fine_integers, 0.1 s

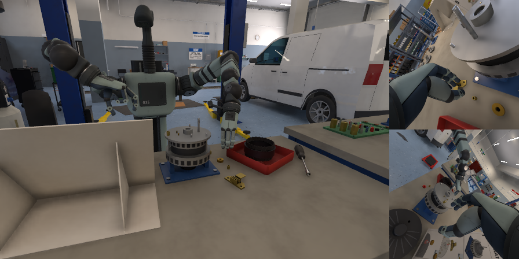R 551 -139 242, 3 21 -98, 11 97 22, 53, tips 13 7 104, 20 72 105, 6 72 106, -8 34 55. L 610 193 104, 0 -1 -100, -87 49 0, 18, tips 12 -24 105, 17 -55 106, 3 -54 106, -11 -55 102. Base. Camera 1192 -116 384, -90 30 -33, 31 95 1
55123,-13914,24155,1832,30988,3376,5308,1278,661,10435,1991,7229,10543,553,7228,10559,-828,3388,5518,61036,19253,10374,15786,-27037,139,1758,1216,-2425,10460,1746,-5470,10567,313,-5417,10550,-1062,-5479,10220,0,0,0

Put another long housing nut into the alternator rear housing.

55120,-13916,24148,1832,30992,3378,5349,1283,681,10428,1990,7273,10542,514,7243,10514,-878,3363,5455,61267,20323,6321,15593,-27255,131,1768,1228,-2428,10420,1785,-5367,10506,311,-5411,10553,-1059,-5568,10234,-13,-1,2
